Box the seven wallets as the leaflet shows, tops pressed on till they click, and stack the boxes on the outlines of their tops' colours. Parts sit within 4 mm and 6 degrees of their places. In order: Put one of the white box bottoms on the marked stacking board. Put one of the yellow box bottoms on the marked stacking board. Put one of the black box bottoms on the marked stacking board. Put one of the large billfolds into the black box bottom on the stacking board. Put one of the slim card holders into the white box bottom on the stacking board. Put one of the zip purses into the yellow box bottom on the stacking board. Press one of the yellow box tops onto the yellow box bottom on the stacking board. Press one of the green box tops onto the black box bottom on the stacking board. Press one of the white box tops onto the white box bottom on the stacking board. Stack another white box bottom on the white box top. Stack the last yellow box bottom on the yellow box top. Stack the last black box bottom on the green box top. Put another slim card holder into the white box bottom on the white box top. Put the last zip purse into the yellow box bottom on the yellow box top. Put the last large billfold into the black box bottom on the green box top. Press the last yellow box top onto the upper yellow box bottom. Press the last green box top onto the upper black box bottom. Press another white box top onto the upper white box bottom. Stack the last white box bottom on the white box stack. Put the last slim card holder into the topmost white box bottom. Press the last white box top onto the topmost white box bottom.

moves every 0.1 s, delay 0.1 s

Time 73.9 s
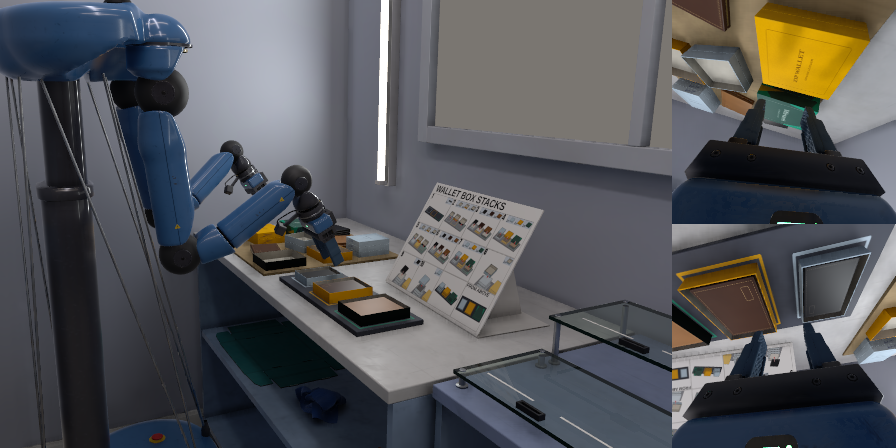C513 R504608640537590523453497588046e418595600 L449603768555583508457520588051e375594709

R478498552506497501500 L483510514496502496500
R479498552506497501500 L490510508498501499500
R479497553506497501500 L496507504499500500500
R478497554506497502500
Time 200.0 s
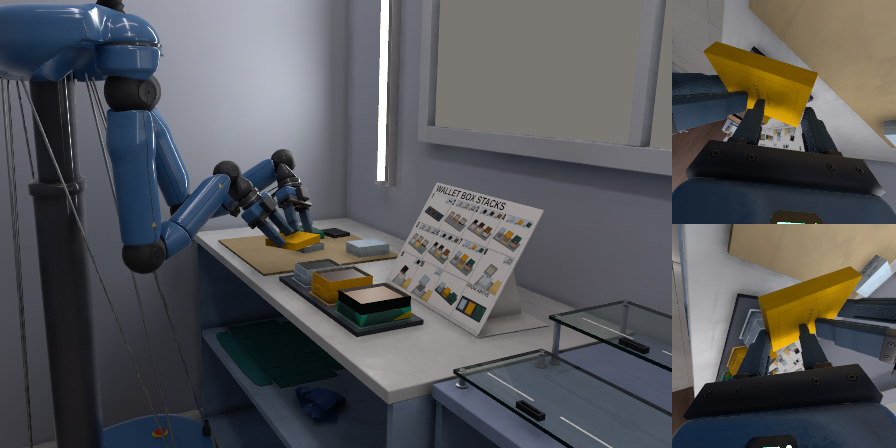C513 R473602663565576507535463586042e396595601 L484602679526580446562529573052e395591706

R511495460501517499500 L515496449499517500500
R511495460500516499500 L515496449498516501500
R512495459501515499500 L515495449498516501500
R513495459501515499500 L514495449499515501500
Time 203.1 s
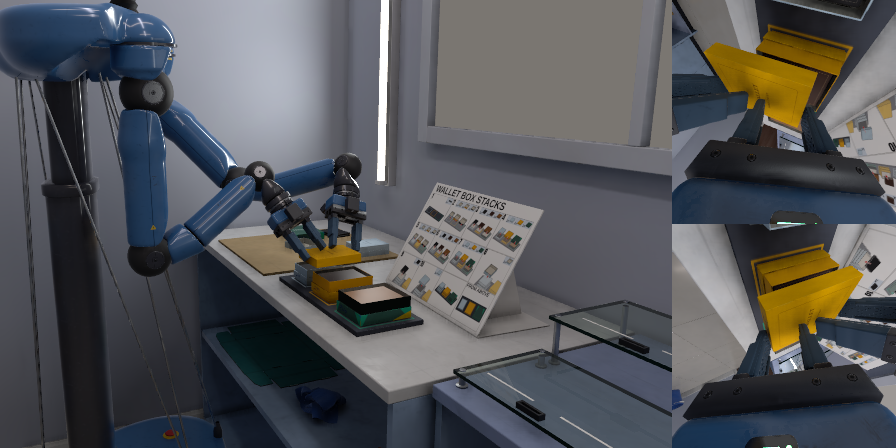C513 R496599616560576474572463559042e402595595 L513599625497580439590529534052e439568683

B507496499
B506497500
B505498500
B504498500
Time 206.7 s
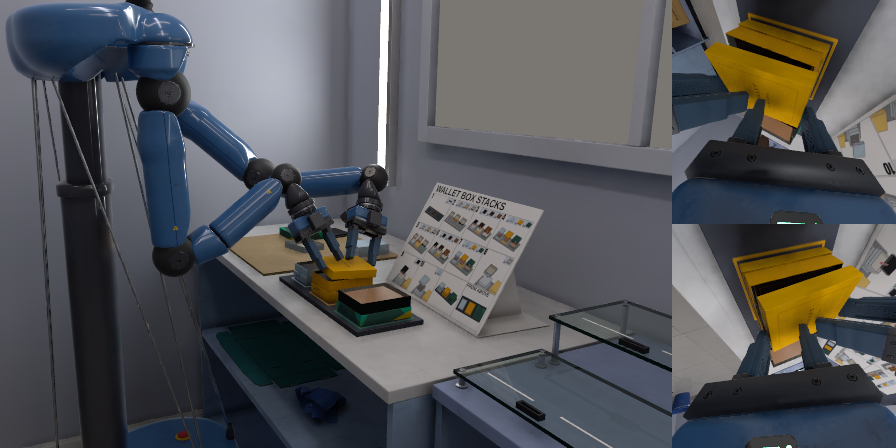C513 R505605615548584477578470555042e415595596 L522607624485581443585540534052e454561679

R500502503 L495502500
R498501505 L492501501
R497500504 L491501501
R497499502 L491501499
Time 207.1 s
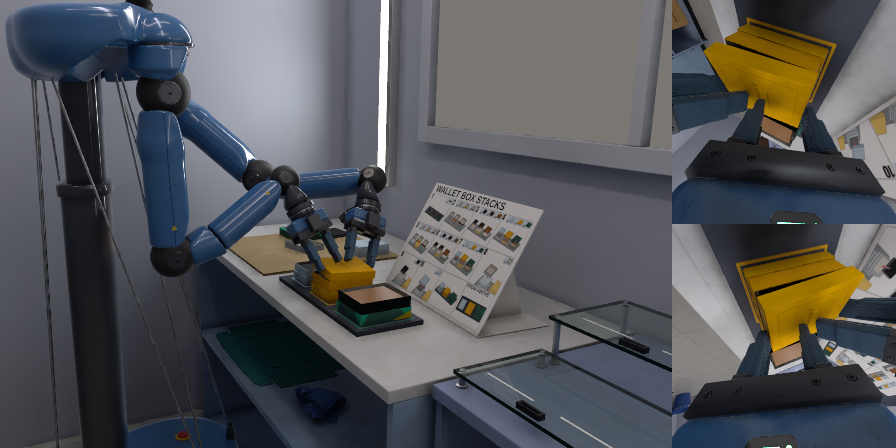C513 R504606616548584477578470555042e414595595 L521607624485581444586539534053e453562680

R498499502 L493500498
R500500502500500498500 L494501498499501501500
R500502502500500497500 L494502499498501499500
R500502502499500495500 L493502499497500498500
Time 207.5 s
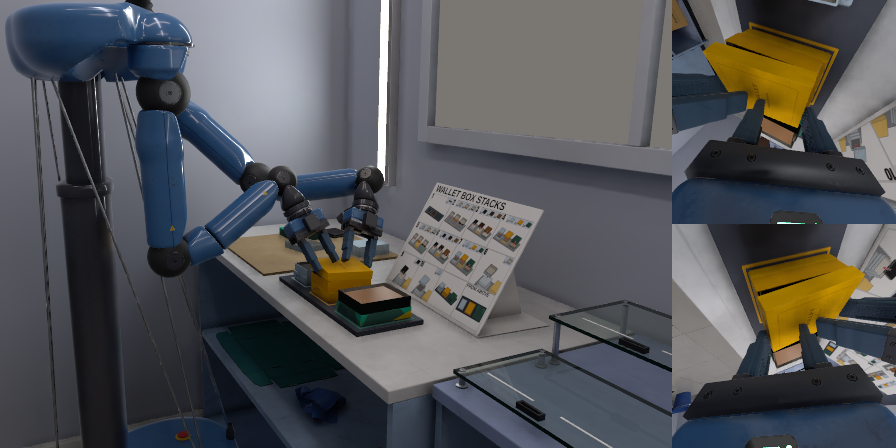C513 R502607616549584476578470555042e413595595 L520608625486581443586538534053e452564680

R499502502498500494500 L493501499497500497500
R499503503498499493500 L493501499497501497500
R500503503499499492500 L494501499497501496500
R500502502499500493500 L494502499497500496500
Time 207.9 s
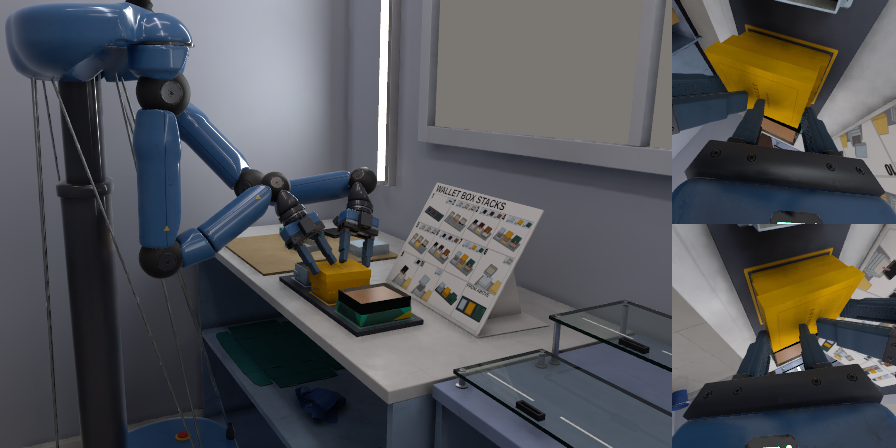C513 R501608616555579474575467557042e409595592 L518608625492580441589533532053e447569681

R501501502499500495500
L496502498498501501500
R503500502 L497501498
hold
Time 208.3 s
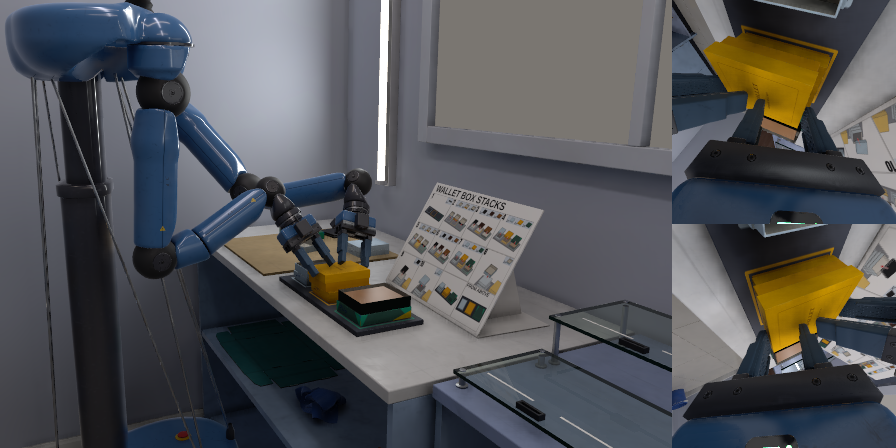C513 R500609616558576472574464557042e406595590 L518609625495579439590530532053e444572682

R503499501
hold
R503499501 L497501498
R506501500502499499500 L500503496501500502500
R509503498503499499500 L503504495502500502500
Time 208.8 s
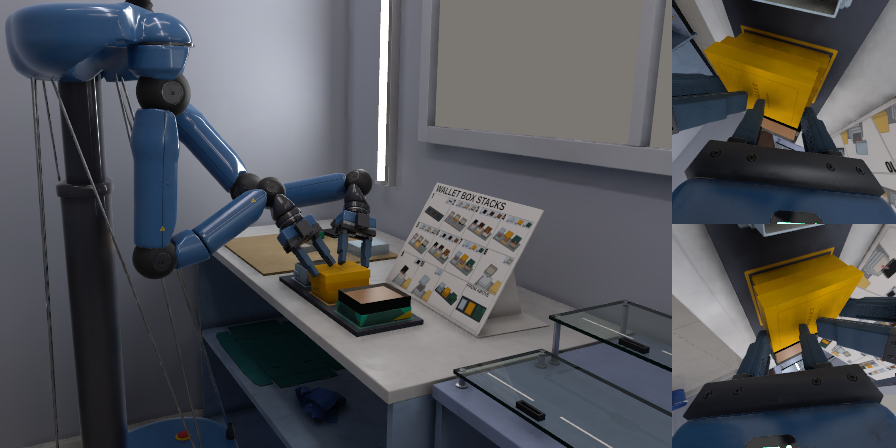C513 R501609616558577473574464557042e406595590 L518609625495579439590530532052e445572683

R509505498503500499500 L503506495
R507506500 L500508496501501502500
R504505501 L498507498
R503503501501499499500 L497505498
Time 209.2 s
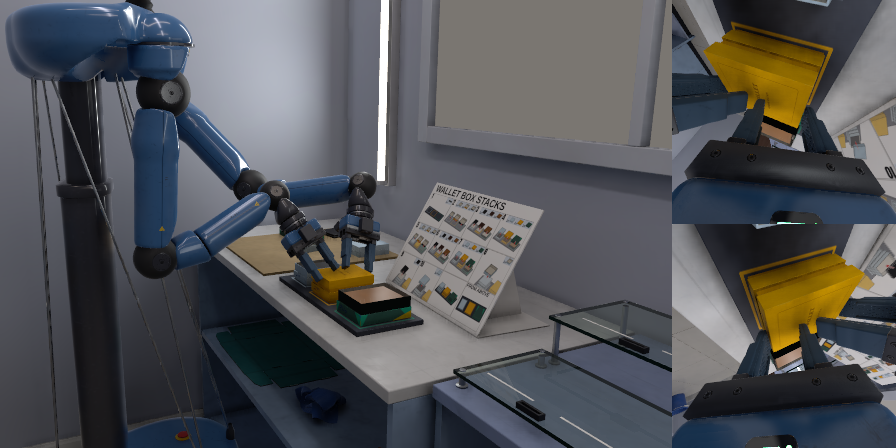C513 R503612615557578474574464556042e406595590 L520612624494581442590530533052e447569681

R503503501
R503503501 L496505498
hold
hold
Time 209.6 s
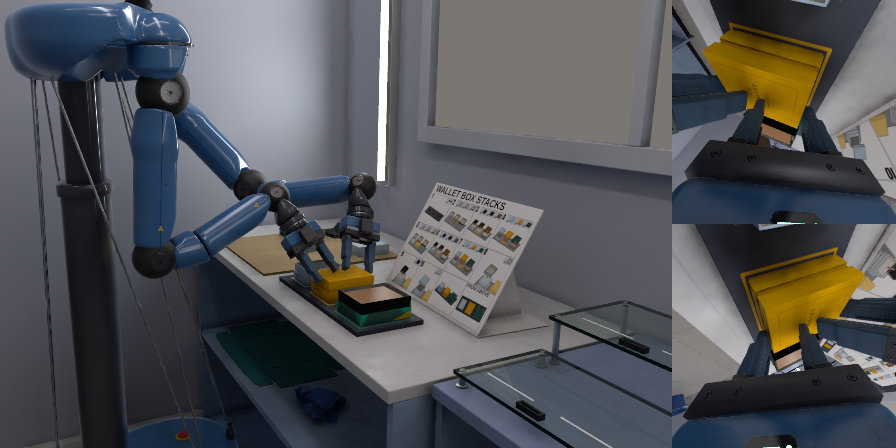C513 R503613615557578475574464556042e406595590 L520612624495581441590529533052e447569681

R503500501 L497501498
R503498501 L497499498
hold
hold
hold
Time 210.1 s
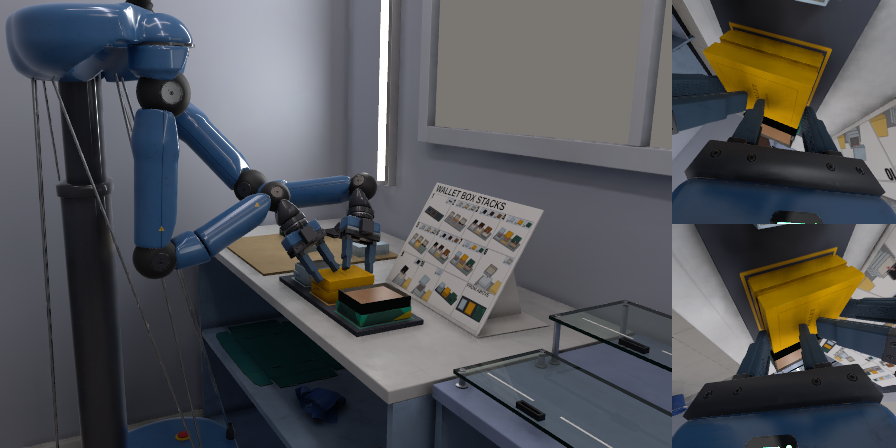C513 R503613615557578475574464556042e406595590 L521612624494581442590530533052e447569681

R500498500 L498499499
R499498499 L500499500
R498498499 L503499501
R496497498 L505497502
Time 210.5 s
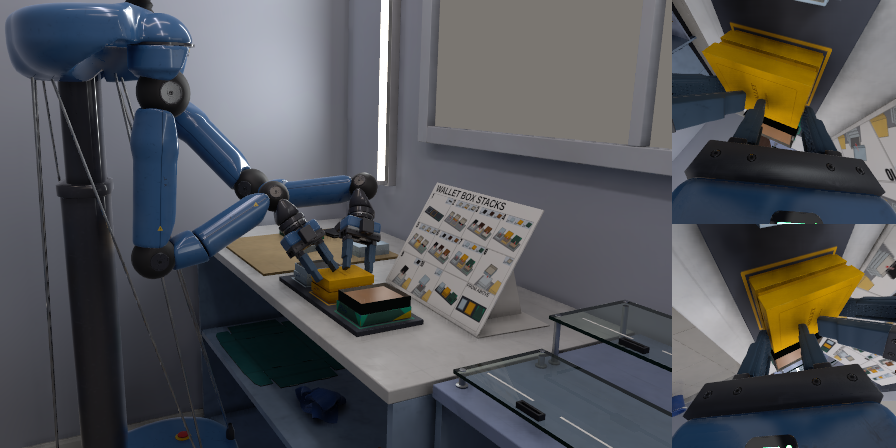C513 R503612615558578475574463556041e405595590 L521612624493581441589531532051e448568681

R496492498 L503492502
R498486501 L500485502500499500500
R499477508500499499500 L498477509500498500500
R499471518500497499492 L495473520500497500500
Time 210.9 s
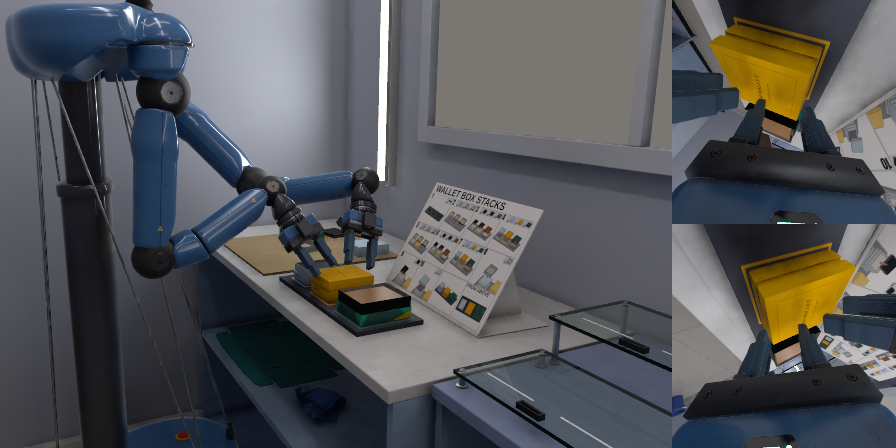C513 R501608615558578476573462556040e405595590 L521607625494581441589531533051e449567681

R498478534500493500500 L490480534500494500500
R497491549500490500500 L486492546499492500500
R497499556500487499500 L485500552499490501500
R497502556501485499500 L485502552500489501500
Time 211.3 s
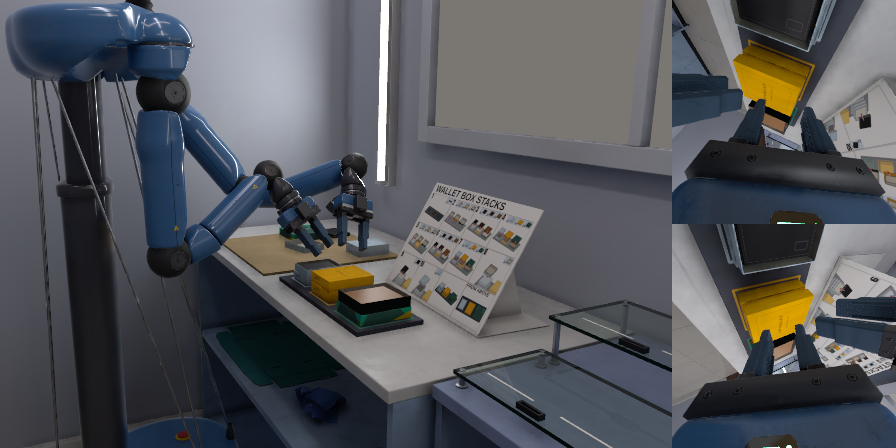C513 R500600632562577483566462565032e413595594 L517600641500580441585531542051e442575688

R497503556501484499500 L486503551500487500500
R496503556501483499500 L486503551500486500500
R496503555501481499500 L486504552500486500500
R496503554501481499500 L486504553500485500500
